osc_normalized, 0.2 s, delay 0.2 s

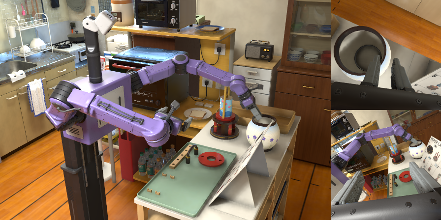R 545 -100 438, -17 97 -15, 96 13 -24, 94. L 678 519 215, 55 18 -82, 31 -95 0, 26. Base. Camera 1146 -1133 1000, -49 77 -41, 85 53 -2

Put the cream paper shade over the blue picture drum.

[0.000, 0.000, 0.000, 0.000, 0.000, 0.000, -1.00, 0.054, 0.024, -0.083, 0.000, 0.000, 0.000, 0.45, 0.000, 0.000, 0.000]
